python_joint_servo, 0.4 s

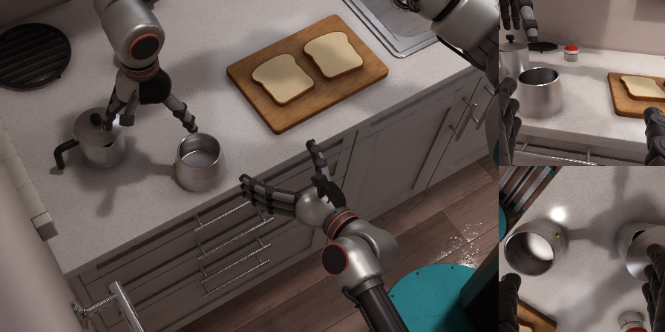R joints -58 131 40 67 -61 78 -140, 624 -458 156, 0 0 -100, 82 -57 0, 126, tips 0 -75 145, 23 74 147, 0 74 147, -23 74 147. L joints 66 5 -86 96 -152 18 -51, 441 -295 108, 20 -96 -17, -98 -20 0, 126, tips 0 76 145, 23 -74 147, 0 -74 147, -23 -74 147. Torso joints 716. Base. Camera 775 238 1162, -23 -46 -86, -90 43 2
right.servo_j([-1.006, 2.293, 0.705, 1.162, -1.062, 1.357, -2.443])
right.gripper.move(0.126)
right.move_thumb(0.000, -0.075, 0.145)
right.move_index(0.023, 0.074, 0.147)
right.move_middle(0.000, 0.074, 0.147)
right.move_ring(-0.023, 0.074, 0.147)
left.servo_j([1.161, 0.090, -1.502, 1.681, -2.651, 0.312, -0.886])
left.gripper.move(0.126)
left.move_thumb(0.000, 0.076, 0.145)
left.move_index(0.023, -0.074, 0.147)
left.move_middle(0.000, -0.074, 0.147)
left.move_ring(-0.023, -0.074, 0.147)
torso.move(0.716)
base.move(0.000, 0.000, 0.000)

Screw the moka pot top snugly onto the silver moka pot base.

right.servo_j([-0.998, 2.290, 0.704, 1.173, -1.066, 1.358, -2.435])
left.servo_j([1.158, 0.093, -1.498, 1.690, -2.654, 0.318, -0.887])
base.move(0.107, 0.011, -0.100)
